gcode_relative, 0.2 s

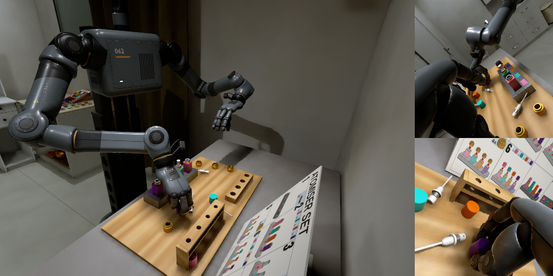R 558 -157 44, 1 0 -100, 98 -20 1, 19, tips 17 28 123, 25 64 124, 6 63 125, -13 41 58. L 448 193 181, 5 -34 -94, -12 93 -35, 96, tips 17 13 122, 29 -106 123, 6 -107 125, -18 -107 121. Camera 925 -482 493, -58 70 -40, 76 65 4

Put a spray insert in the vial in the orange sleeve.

T1 G91 G1 X-8.9 Y-11.5 Z-5.5 A0.0 B0.0 C0.0 S3.6
T2 G91 G1 X0.0 Y-0.1 Z0.0
